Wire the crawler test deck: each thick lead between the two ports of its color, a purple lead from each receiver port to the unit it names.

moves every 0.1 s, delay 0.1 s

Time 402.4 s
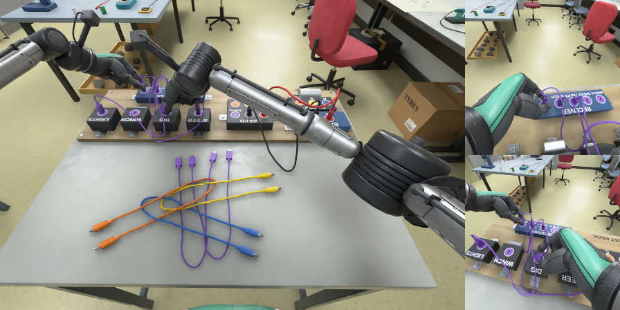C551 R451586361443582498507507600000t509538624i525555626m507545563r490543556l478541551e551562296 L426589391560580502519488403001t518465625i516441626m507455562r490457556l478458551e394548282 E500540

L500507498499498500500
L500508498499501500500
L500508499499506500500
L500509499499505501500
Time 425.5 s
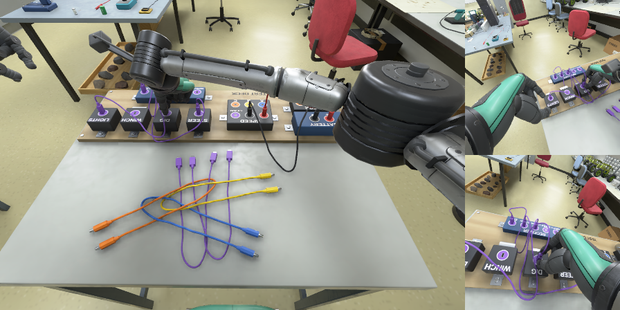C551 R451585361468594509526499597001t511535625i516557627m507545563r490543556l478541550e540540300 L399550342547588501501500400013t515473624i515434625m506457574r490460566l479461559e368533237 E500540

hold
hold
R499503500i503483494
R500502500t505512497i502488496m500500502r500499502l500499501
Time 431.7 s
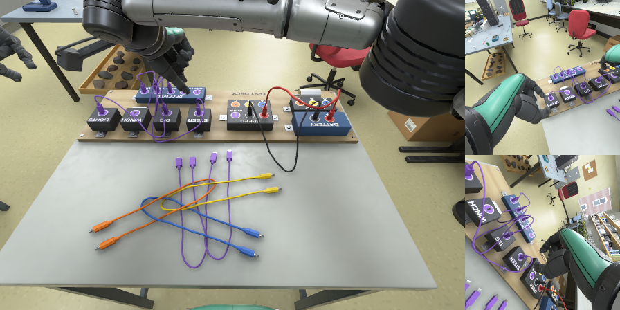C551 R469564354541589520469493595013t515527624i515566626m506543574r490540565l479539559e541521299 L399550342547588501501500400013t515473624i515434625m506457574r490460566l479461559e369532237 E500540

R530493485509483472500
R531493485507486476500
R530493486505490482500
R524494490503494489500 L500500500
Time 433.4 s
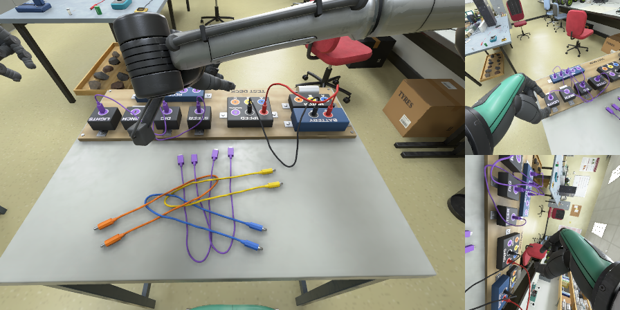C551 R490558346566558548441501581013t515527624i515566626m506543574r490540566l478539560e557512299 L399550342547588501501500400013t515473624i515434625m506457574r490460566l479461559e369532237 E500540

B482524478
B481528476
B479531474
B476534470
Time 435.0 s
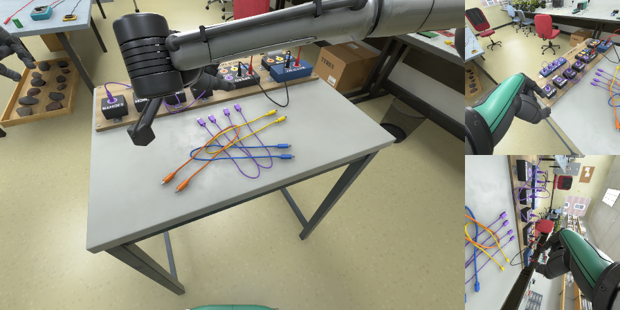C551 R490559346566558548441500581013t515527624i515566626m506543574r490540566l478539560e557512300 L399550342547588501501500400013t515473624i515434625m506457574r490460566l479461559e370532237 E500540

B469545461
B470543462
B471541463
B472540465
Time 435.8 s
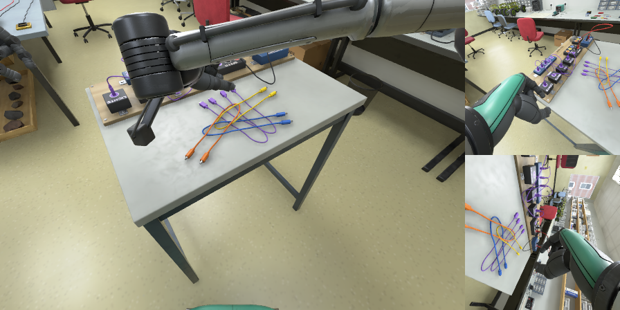C551 R490558346566557548441500581013t515527624i515566626m506543574r490540566l478539560e557512300 L399550342547588501501500400013t515473624i515434625m506457574r490460566l479461559e370532237 E500540

B481526477
B484523480
B486520482
B488517485
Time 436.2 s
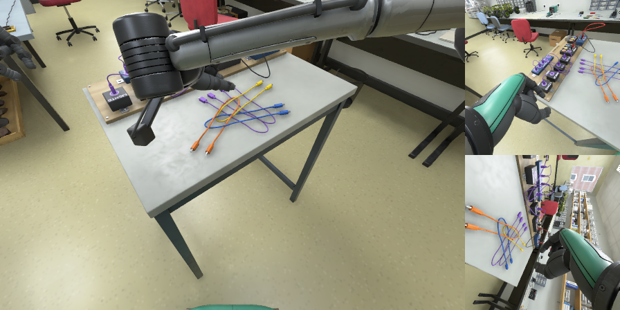C551 R490558346566558548441500581013t515527624i515566626m506543574r490540566l478539560e557512299 L399550342547588501501500400013t515473624i515434625m506457574r490460566l479461559e369532237 E500540

B490513488
B493509492
B496506495
hold
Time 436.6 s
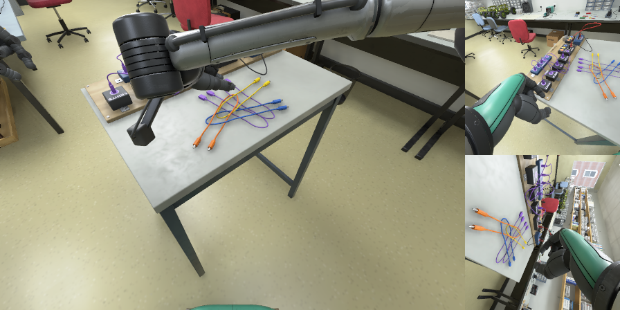C551 R490558346566557548441500581013t515527624i515566626m506543574r490540566l478539560e557512298 L399550342547588501501500400013t515473624i515434625m506457574r490460566l479461559e369532237 E500540

hold
hold
hold
hold
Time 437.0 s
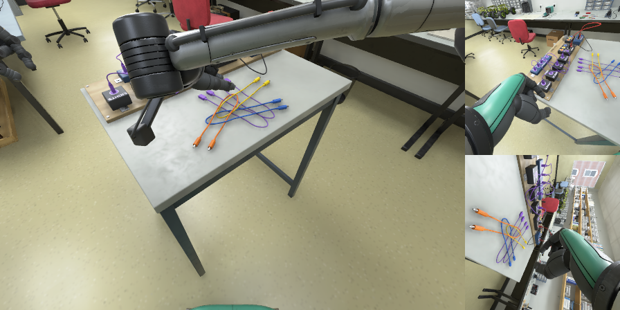C551 R490559346566558548441501581013t515527624i515566626m506543574r490540566l478539560e556512298 L399550342547588501501500400013t515473624i515434625m506457574r490460566l479461559e368532237 E500540

hold
hold
hold
R505502504
R510506508
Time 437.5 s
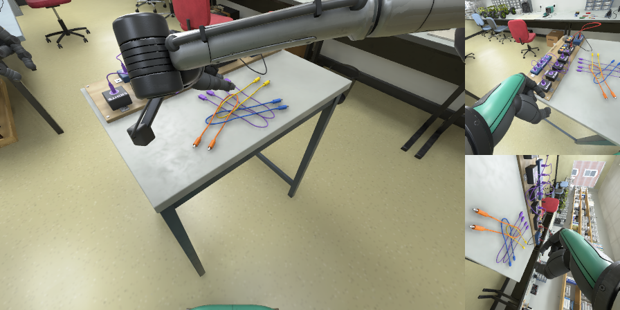C551 R490559346566558548441501581013t515527624i515566626m506543574r490540566l478539560e556512298 L399550342547588501501500400013t515473624i515434625m506457574r490460566l479461559e368532237 E500540

R517510514500502500500
R521513519501503500500
R528516525501505500500
R532520529502507501500
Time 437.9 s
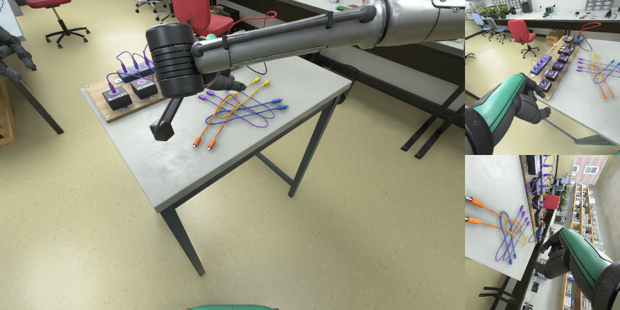C551 R497563353568557546443500582013t515527624i515566626m506543574r490540566l478539560e560514298 L399550342547588501501500400013t515473624i515434625m506457574r490460566l479461559e368532237 E500540

R537523533502509501500e513513501
R540526536502510501500e510513501
R541528537502511500500e508514501
R538530534503510500500
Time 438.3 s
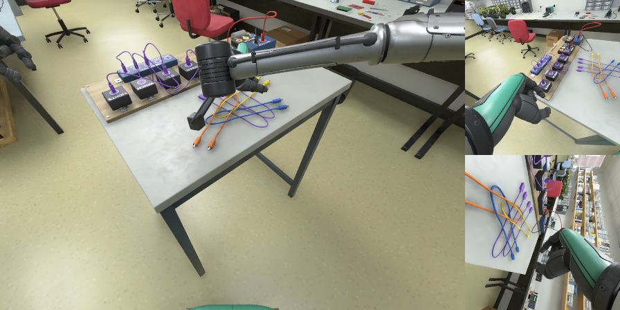C551 R511572366572557539454498589013t515527624i515566626m506543574r490540566l478539560e565519298 L399550342547588501501500400013t515473624i515434625m506457574r490460566l479461559e368533237 E500540

R531534527502508500500
R523536521502505501500
R515534513
R509529507
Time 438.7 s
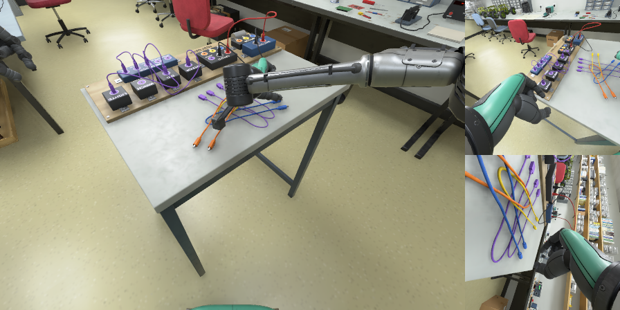C551 R523586376576557532464495593013t515527624i515566626m506543574r490540566l478539560e566527299 L399550342547588501501500400013t515473624i515434625m506457574r490460566l479461559e368532237 E500540

R505521504e497508501
R502515502
R500507501500500500500
R500503499
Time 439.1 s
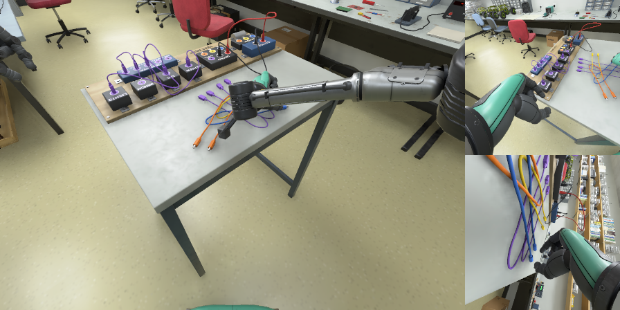C551 R525594378576557533464494593013t515527624i515566626m506543574r490540566l478539560e566532300 L399550342547588501501500400013t515473624i515434625m506457574r490460566l479461559e368532237 E500540

hold
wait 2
R504501501t500501500i500498500
R509504503500501500500t501507499i501492498m500500499r500500499l501500499
R510510503t500501500i500498500m499500500r500500501l501500500
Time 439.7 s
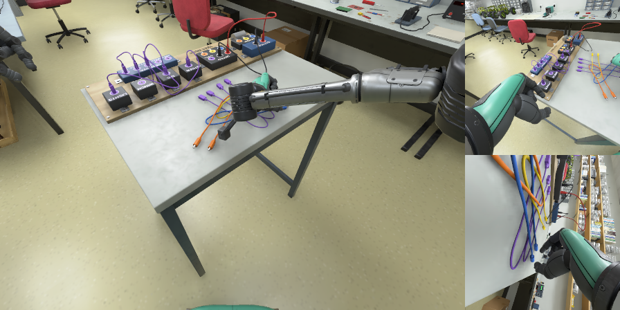C551 R525594378576557533464495593013t515527624i515566626m506543574r490540566l478539560e566532300 L399550342547588501501500400013t515473624i515434625m506457574r490460566l479461559e368532237 E500540

R508513503t501507498i501493498m500500499r500500499l500501499
R504513501t499498501i499503501m500500501r500500501l500501500
R502510500
Rl500500501
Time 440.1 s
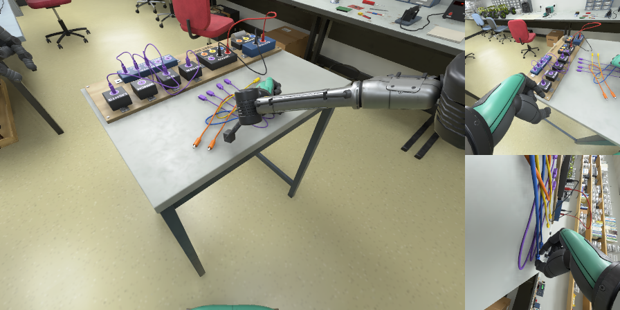C551 R528599379576557532465495593004t516532623i516560624m506543573r490540565l479539559e566535300 L399550342547588501501500400013t515473624i515434625m506457574r490460566l479461559e368532237 E500540

R500502500
Rt503497501i500501500
hold
Rt504497500i500501500
R501502500
R501503500t505496500i500501500
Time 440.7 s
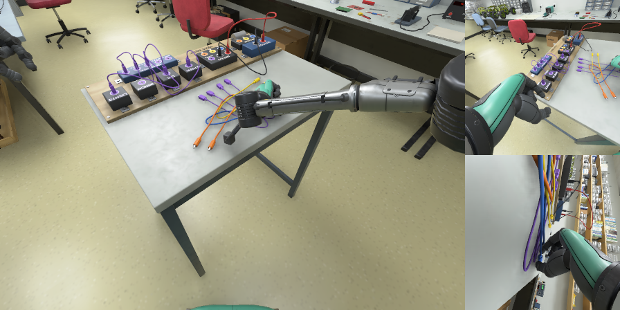C551 R528600380576556532465495593009t513530624i515564625m506544574r490540566l478539560e566535300 L399550342547588501501500400013t515473624i515434625m506457574r490460566l479461559e368533237 E500540

R501504499499501500500
Rt506497501i500502500
hold
Rt504501500i501497499m500500499r500500499l500500499
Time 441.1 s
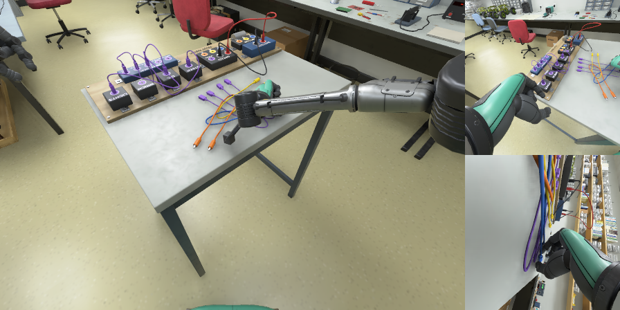C551 R528600380576556531465495594010t513529623i515565625m506544575r490540566l478539560e566536300 L399550342547588501501500400013t515473624i515434625m506457574r490460566l479461559e369533237 E500540

R501504500500500501500t503507499i501491498m500500497r500500497l501500498
Rt503513497i502485496l501500497
Rt504515496i503484495m500500497r500500497
Ri502487496m500500497r500500497l501500497
Ri502486495m500500497r500500497
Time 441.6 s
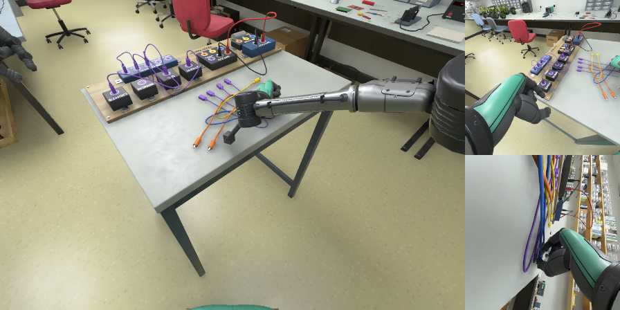C551 R528600380576556532465494594000t514537622i516560624m506544571r490540563l479539557e566536300 L399550342547588501501500400013t515473624i515434625m506457574r490460566l479461559e368533237 E500540

Ri502487496m500500497r500500497l500500498
Rt502509497i502486495m500500497r500500497l500500498
R500503498m500500497l500500498
Rm500500497r500501497l500501498
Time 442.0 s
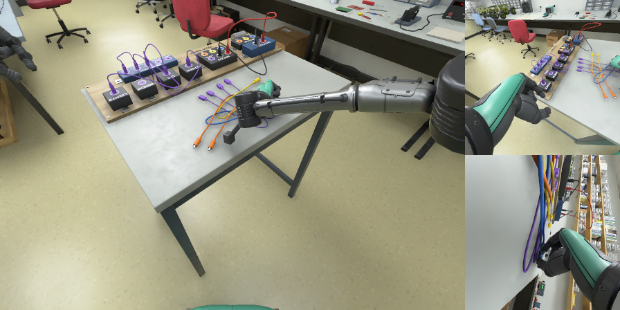C551 R528600380576556532465494594000t514537622i516559624m507544568r491540560l479540554e566536300 L399550342547588501501500400013t515473624i515434625m506457574r490460566l479461559e369533237 E500540

hold
Rm500500497l500501498
Ri503485495m500501498r499501499
hold
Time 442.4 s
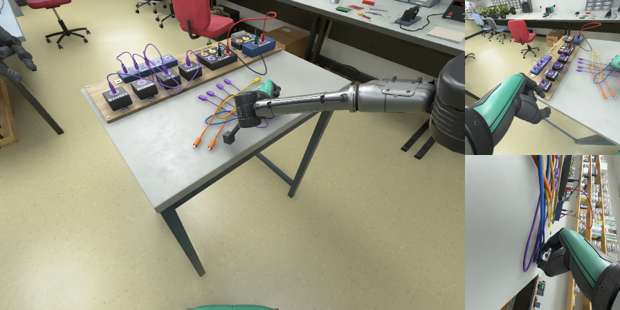C551 R528600380576556532465494594000t514537622i516559624m507544564r491541557l479541552e566536300 L399550342547588501501500400013t515473624i515434625m506457574r490460566l479461559e368533237 E500540

hold
R500496499t502510497r500502499l500501500
R498487498498500500500
R494474498496500499500e500484500
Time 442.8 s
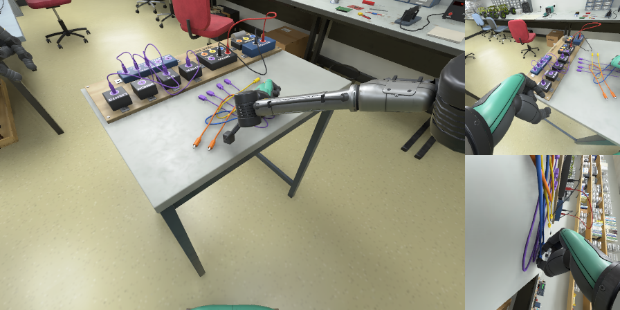C551 R528599379576557532465495594000t514536623i517558624m507545563r490542556l478541551e566535300 L399550342547588501501500400013t515473624i515434625m506457574r490460566l479461559e368532237 E500540

R490465497495500498500t501507498i500492497m500500499e496479500
R486461496496499498500t501503499i500496499e495479500
R484460494t501504499i500496499m499500500e496480499
R481462493499499499500m500500501e494482499
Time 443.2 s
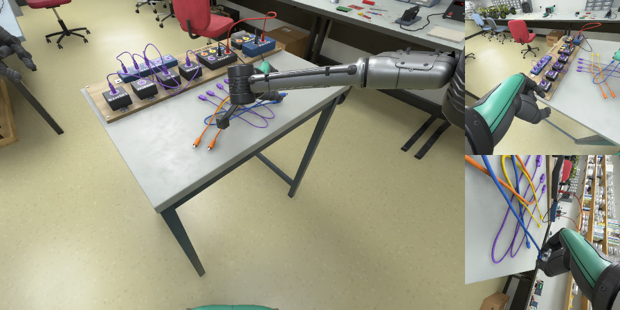C551 R524585378577557529464500593001t514535623i516558625m507545562r490543556l478542551e565528300 L399550342547588501501500400013t515473624i515434625m506457574r490460566l479461559e368532237 E500540

R480462493500499499500r500500501e491482499
R479462493500499499500
R479462493500499499500
R478463492500498499500
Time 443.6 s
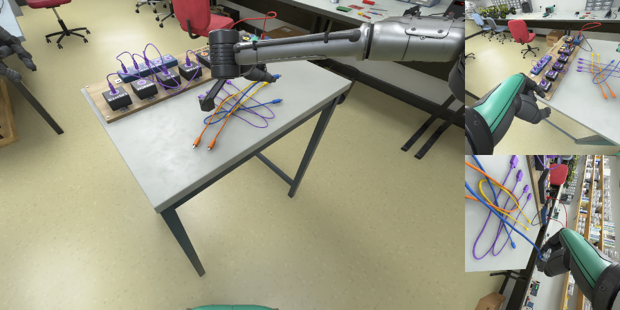C551 R516571375577556530463501593001t515535623i516558625m507545563r490543557l478542551e562521299 L399550342547588501501500400013t515473624i515434625m506457574r490460566l479461559e368532237 E500540

R478464493
R480466493
R482469494500499499500e487485497
R486476495
